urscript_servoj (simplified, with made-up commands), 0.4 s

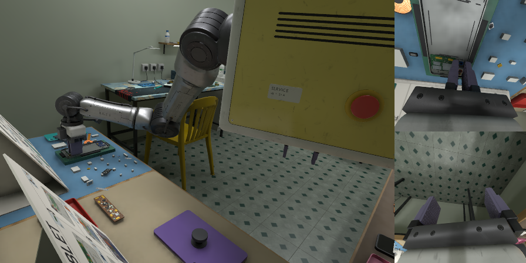R joints 81 18 -116 99 -104 64 -94, 448 -35 908, 0 0 -100, 0 -100 0, 94. L joints 33 26 108 89 -40 -100 -140, 68 719 887, 0 0 -100, -36 -93 0, 11. Torso joints 445. Base. Camera -499 28 1310, 87 34 -37, 40 -91 9
right: servoj([1.4117, 0.3071, -2.0185, 1.7205, -1.8189, 1.1123, -1.6348])
right: rq_move(0)
left: servoj([0.5729, 0.4521, 1.8789, 1.5597, -0.6914, -1.7490, -2.4431])
left: rq_move(224)
set_torso([0.445])
set_base([0.000, 0.000, 0.0000])

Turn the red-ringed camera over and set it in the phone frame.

left: servoj([0.5694, 0.4502, 1.8826, 1.5528, -0.6872, -1.7414, -2.4406])
left: rq_move(216)
set_base([0.000, 0.000, -0.0001])
